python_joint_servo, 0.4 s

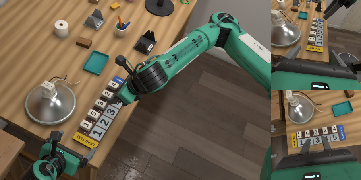R joints 78 48 -79 114 55 -86 74, 632 -230 130, 50 -8 -86, -17 -99 -1, 42. L joints 74 21 -80 66 -54 61 -70, 691 -41 95, -14 -81 -57, -99 17 1, 108. Torso joints 571. Camera 517 323 985, 5 -57 -82, -95 -28 14
right.servo_j([1.368, 0.844, -1.371, 1.985, 0.957, -1.510, 1.284])
right.gripper.move(0.042)
left.servo_j([1.300, 0.363, -1.394, 1.156, -0.950, 1.062, -1.220])
left.gripper.move(0.108)
torso.move(0.571)

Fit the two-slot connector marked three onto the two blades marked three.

finish()
